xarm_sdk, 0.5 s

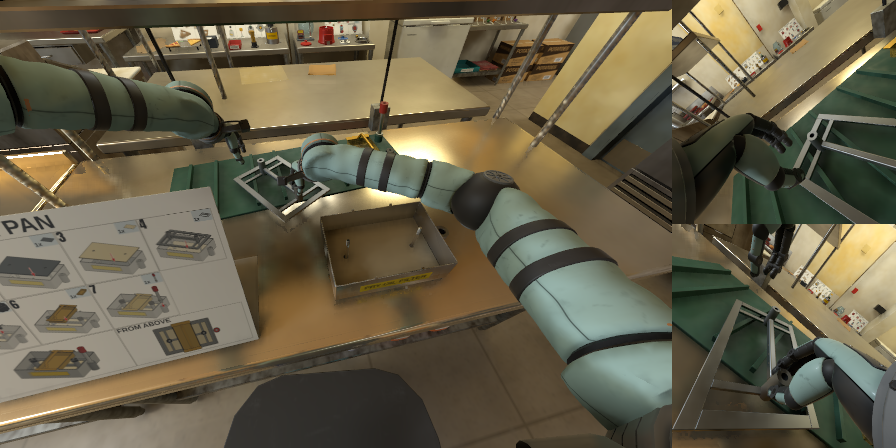R 610 67 943, 3 19 -98, 96 26 8, 12, tips 12 26 104, 21 50 105, 5 52 105. L 671 211 1016, 10 -14 -99, -97 -22 -7, 32, tips 13 -17 104, 20 -62 105, 5 -62 105. Base. Camera 141 -4 1365, 63 -5 -78, -7 -100 1
right.set_servo_cartesian([610.4, 67.2, 943.4, 175.2, -10.2, 105.7])
right.set_gripper_position(130)
right.move_thumb(12.3, 26.3, 103.9)
right.move_index(21.0, 50.2, 105.2)
right.move_middle(5.1, 52.4, 105.0)
left.set_servo_cartesian([671.4, 210.9, 1015.7, -176.2, -8.9, -77.7])
left.set_gripper_position(338)
left.move_thumb(12.9, -17.0, 104.3)
left.move_index(20.2, -61.5, 105.3)
left.move_middle(5.4, -61.8, 105.1)
base.move(0.0, 0.0, 0.0)

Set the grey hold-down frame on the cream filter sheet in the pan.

right.set_servo_cartesian([576.4, 34.9, 944.5, 175.5, -10.3, 105.8])
right.set_gripper_position(0)
right.move_thumb(14.2, 41.8, 99.1)
right.move_index(18.9, 41.3, 102.2)
right.move_middle(5.2, 43.4, 101.0)
left.set_servo_cartesian([690.7, 158.9, 987.7, -176.1, -8.9, -77.7])
left.set_gripper_position(336)
left.move_thumb(13.1, -17.2, 104.4)
left.move_index(19.6, -61.7, 104.8)
left.move_middle(5.4, -61.8, 105.0)
base.move(0.0, -0.1, 0.0)
